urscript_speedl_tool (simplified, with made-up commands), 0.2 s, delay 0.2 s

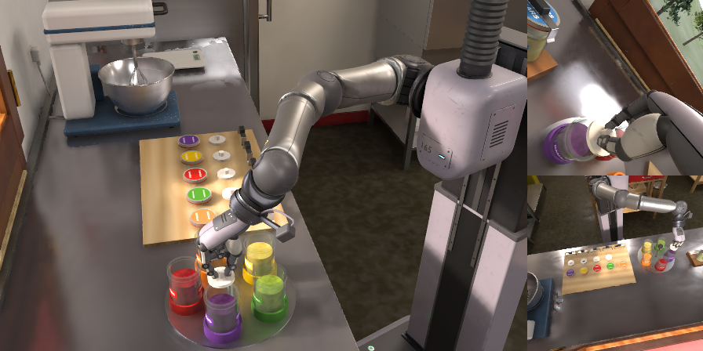R -74 649 703, 1 100 1, -98 1 -20, 2, tips 12 28 104, 14 48 105, 6 38 53, -8 36 47. Base. Camera 1658, 0 55 84, 100 0 0

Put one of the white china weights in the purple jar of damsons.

speedl(in_tool([0.000, 0.000, 0.000, 0.00, 0.00, 0.00]), a=5)
rq_move(253)
set_thumb([0.000, 0.000, 0.000])
set_index([0.000, 0.000, 0.000])
set_middle([0.000, 0.000, 0.000])
set_ring([0.000, 0.000, 0.000])
set_base([0.000, 0.000, 0.00])
